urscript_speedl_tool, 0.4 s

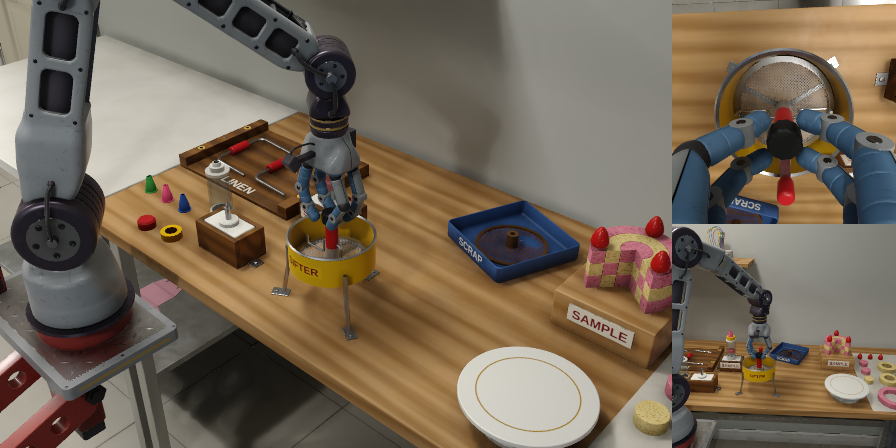R -25 676 1092, -1 100 0, -71 -1 70, 21, tips 18 -18 146, 18 18 146, -18 18 146, -18 -18 146. Camera 853, -1 54 84, 100 2 0

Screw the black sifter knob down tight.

speedl(in_tool([0.000, 0.000, 0.000, 0.00, -0.01, -1.35]), a=5)
rq_move(234)
set_thumb([0.000, 0.015, 0.000])
set_index([0.000, -0.014, 0.000])
set_middle([0.000, -0.018, 0.000])
set_ring([0.000, 0.014, 0.000])
